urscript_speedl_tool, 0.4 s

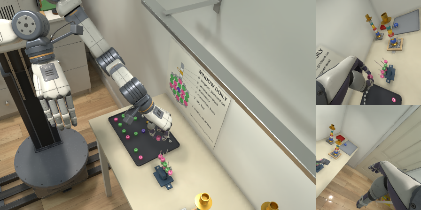R -215 600 523, 0 100 0, 47 0 -88, 96, tips 15 -12 123, 21 106 124, 4 106 125, -13 107 122, -28 104 102. L 52 883 640, -1 100 0, -96 -1 28, 5, tips 15 -33 124, 16 -60 125, 7 -45 62, -10 -43 56, -22 -41 51. Camera 1095, 4 74 67, 100 -6 0

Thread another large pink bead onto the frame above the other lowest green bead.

speedl(in_tool([0.000, 0.000, 0.000, 0.00, 0.00, 0.00]), a=5) # right
rq_move(0) # right
set_thumb([0.000, 0.000, 0.000]) # right
set_index([0.000, 0.000, 0.000]) # right
set_middle([0.000, 0.000, 0.000]) # right
set_ring([0.000, 0.000, 0.000]) # right
set_little([0.000, 0.000, 0.000]) # right
speedl(in_tool([0.113, -0.123, -0.039, 0.00, 0.00, 0.00]), a=5) # left
rq_move(255) # left
set_thumb([0.000, 0.000, 0.000]) # left
set_index([0.000, 0.000, 0.000]) # left
set_middle([0.000, 0.000, 0.000]) # left
set_ring([0.000, 0.000, 0.000]) # left
set_little([0.000, 0.000, 0.000]) # left
